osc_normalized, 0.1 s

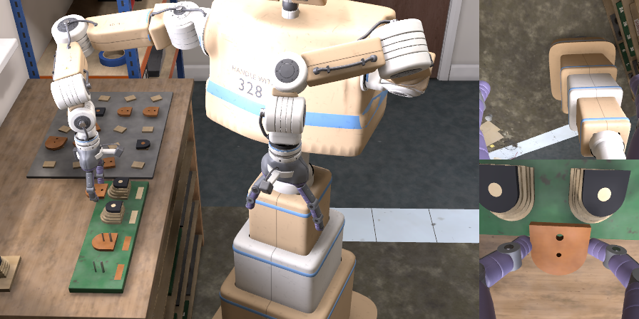R 291 -429 881, 0 1 -100, 91 41 0, 48, tips 0 -32 146, 0 32 147. L 412 161 1123, 0 0 -100, 0 -100 0, 126, tips 0 75 146, 0 -74 147. Base. Camera 1316 558 2022, -69 -38 -61, -46 89 -3

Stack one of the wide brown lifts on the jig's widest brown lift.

[0.147, 0.091, 0.000, 0.000, 0.000, 0.000, 0.47, 0.000, 0.000, 0.000, 0.000, 0.000, 0.000, 0.000, 0.000, 0.000, 0.000, 0.000, 0.000, -1.00, 0.000, 0.000, 0.000, 0.000, 0.000, 0.000, 0.000, 0.000, 0.000]
